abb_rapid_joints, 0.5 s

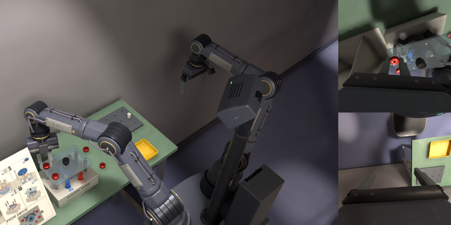R joints -27 6 -15 84 -18 95 11, 396 -243 256, 0 0 -100, 0 100 0, 110. L joints -2 36 -32 57 -13 97 135, 474 440 147, -30 11 -95, -36 -93 1, 24. Torso joints 433. Base. Camera -464 889 1479, 46 -54 -71, -67 -73 12
T_ROB_R: MoveAbsJ [-26.9,5.6,-15.0,84.0,-18.3,94.7,11.2], vmax, fine, tool0;
T_ROB_R: g_MoveTo 110.0;
T_ROB_L: MoveAbsJ [-1.6,35.5,-31.9,56.8,-13.1,97.1,134.9], vmax, fine, tool0;
T_ROB_L: g_MoveTo 24.4;
Set_torso [432.8];
Set_base [0.0,0.0,0.0];

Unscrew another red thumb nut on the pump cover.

T_ROB_R: MoveAbsJ [-27.0,5.5,-15.0,84.1,-18.3,94.7,11.2], vmax, fine, tool0;
T_ROB_L: MoveAbsJ [-3.2,33.0,-30.4,61.0,-16.9,92.5,125.9], vmax, fine, tool0;
T_ROB_L: g_MoveTo 39.4;
